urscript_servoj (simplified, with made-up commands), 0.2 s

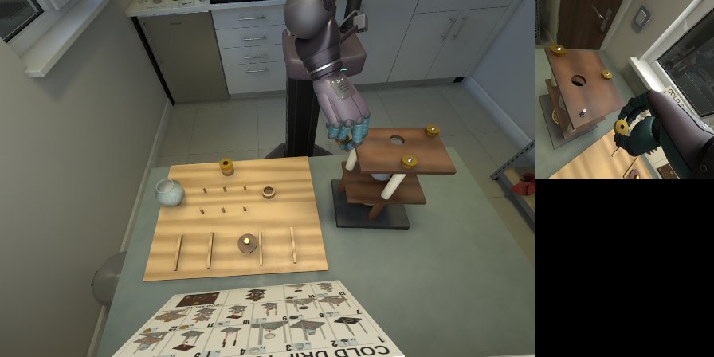R joints 11 25 -4 89 41 46 -68, 606 -38 293, 0 3 -100, 86 51 2, 19, tips 15 28 124, 23 64 125, 6 61 125, -10 43 56, -22 42 51. Torso joints 763. Base. Camera 957 -191 662, -58 -2 -82, 5 100 -5
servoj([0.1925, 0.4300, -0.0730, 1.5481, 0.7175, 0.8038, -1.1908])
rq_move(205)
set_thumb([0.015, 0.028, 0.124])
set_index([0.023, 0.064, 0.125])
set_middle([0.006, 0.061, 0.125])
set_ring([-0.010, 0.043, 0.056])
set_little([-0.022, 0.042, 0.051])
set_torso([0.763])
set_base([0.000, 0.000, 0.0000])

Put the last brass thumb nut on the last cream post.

servoj([0.1931, 0.3694, -0.0207, 1.5517, 0.6974, 0.9374, -1.2871])
rq_move(244)
set_thumb([0.016, 0.042, 0.120])
set_index([0.023, 0.058, 0.123])
set_middle([0.006, 0.053, 0.121])
set_ring([-0.011, 0.043, 0.056])
set_base([0.000, 0.000, 0.0001])
